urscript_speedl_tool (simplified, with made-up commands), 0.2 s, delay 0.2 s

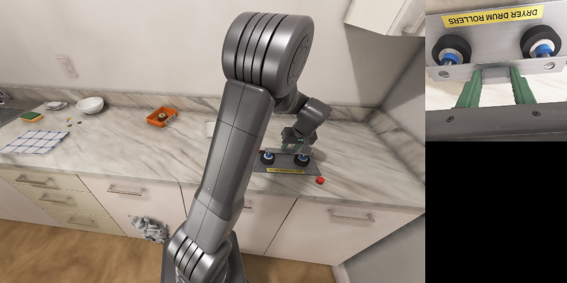R 321 500 530, 3 95 31, -100 0 9, 38. Base. Camera 600, 0 66 75, 100 0 0

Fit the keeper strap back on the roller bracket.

speedl(in_tool([0.014, -0.001, 0.042, 0.00, 0.00, 0.00]), a=5)
rq_move(255)
set_base([0.000, 0.000, 0.00])
